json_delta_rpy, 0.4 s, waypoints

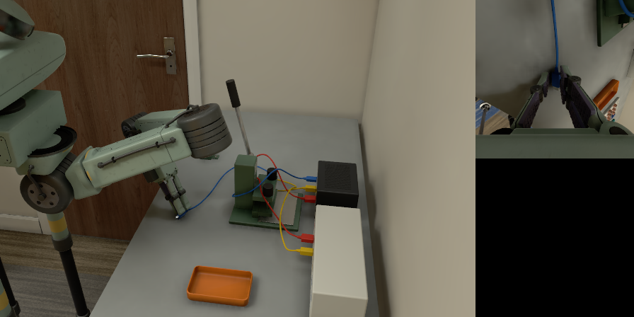R 431 227 27, 48 -24 -85, 76 -38 53, 19. Base. Camera 780 -786 815, -15 84 -51, 98 17 -1

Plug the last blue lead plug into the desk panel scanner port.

{"arm": {"position": {"x": 8.4, "y": -4.5, "z": -5.0}, "rotation": {"roll": 4.5, "pitch": 8.5, "yaw": 0.3}}, "base": {"forward": 0.0, "left": 0.3, "turn_left": 0.0}}
